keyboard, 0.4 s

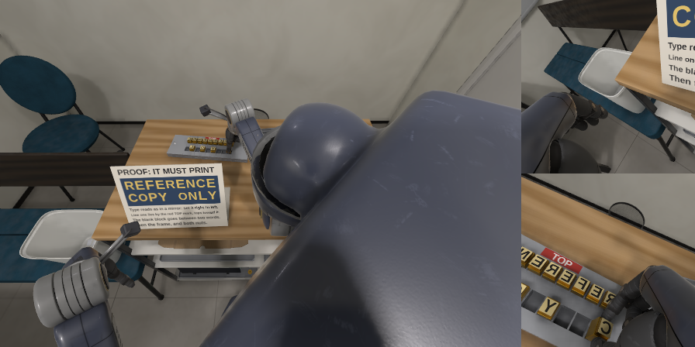R -116 590 552, -26 95 -18, 9 20 98, 8, tips 15 31 124, 16 64 125, 6 44 67, -10 41 60, -22 40 54. L -352 542 108, 0 100 0, 88 0 -47, 96, tips 15 12 123, 21 -106 124, 4 -106 125, -13 -107 122, -28 -104 102. Base. Head -62 54. Camera 639, 0 81 59, 100 0 0

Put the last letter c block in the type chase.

R> d4 f5 w3 l1 x8
